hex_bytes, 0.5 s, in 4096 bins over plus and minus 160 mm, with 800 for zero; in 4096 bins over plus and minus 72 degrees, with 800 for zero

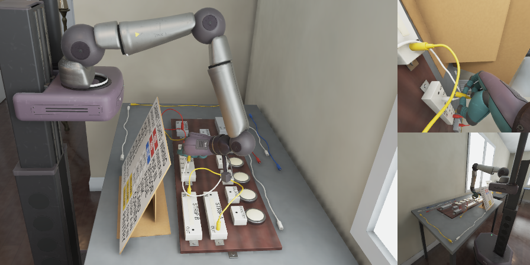R 0 611 1015, -22 66 72, -97 -20 -11, 1, tips 18 34 106, 19 56 108, 6 44 64, -10 43 57, -22 42 52. Base. Camera 1510, 3 46 89, 100 -6 0

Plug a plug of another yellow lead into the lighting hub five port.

8D47E086C8547407B3FFF7F77F380C80080080080080080D8008008008017FB80D800800800
